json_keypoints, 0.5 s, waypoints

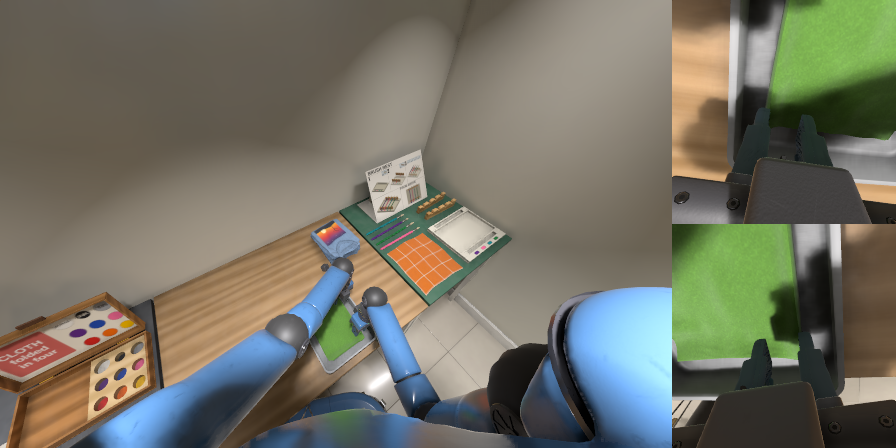R 367 -151 54, -6 16 -98, 39 -91 -17, 27. L 499 -96 55, -2 7 -100, -39 92 7, 27. Base. Camera 108 -14 945, 66 -12 -74, -18 -98 0
{"right": {"points": [374.6, -170.2, 172.5, 358.1, -129.4, 58.4, 376.2, -172.0, 50.2]}, "left": {"points": [501.6, -103.8, 174.5, 490.2, -74.4, 56.4, 508.2, -117.3, 53.2]}, "base": [0.0, 0.0, 0.000]}

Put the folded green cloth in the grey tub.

{"right": {"points": [375.0, -173.1, 240.0, 358.8, -132.4, 125.8, 376.9, -175.0, 117.7]}, "left": {"points": [498.4, -96.4, 242.0, 486.9, -66.9, 123.9, 504.9, -109.8, 120.6]}, "base": [0.0, -0.1, 0.000]}
